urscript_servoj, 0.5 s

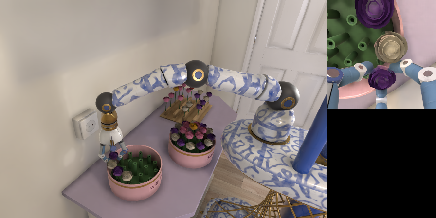R joints -29 71 19 44 -19 67 23, 579 373 115, 0 0 -100, 94 33 0, 30, tips 0 -23 146, 20 11 146, -20 11 146. Torso joints 584. Base. Camera 96 815 725, 43 -74 -52, -86 -51 3
servoj([-0.5006, 1.2371, 0.3293, 0.7748, -0.3336, 1.1671, 0.4079])
rq_move(201)
set_thumb([0.000, -0.023, 0.146])
set_index([0.020, 0.011, 0.146])
set_middle([-0.020, 0.011, 0.146])
set_torso([0.584])
set_base([0.000, 0.000, 0.0000])

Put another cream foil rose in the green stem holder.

servoj([-0.4999, 1.2381, 0.3286, 0.7800, -0.3341, 1.1589, 0.4086])
rq_move(182)
set_thumb([0.000, -0.029, 0.146])
set_index([0.025, 0.014, 0.146])
set_middle([-0.025, 0.014, 0.147])
